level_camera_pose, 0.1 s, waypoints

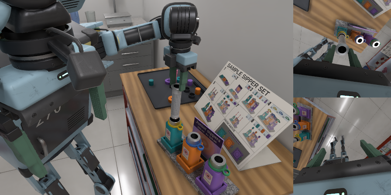R -113 200 193, 0 100 0, -48 0 -88, 110. L 98 331 550, 0 100 -2, 50 -2 -87, 41. Base. Camera 658, -1 57 82, 100 2 0
R472550298500600500452500412110 L524583387500600498550498413041 B500500500

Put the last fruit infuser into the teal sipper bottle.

L525588388500600498550498413001
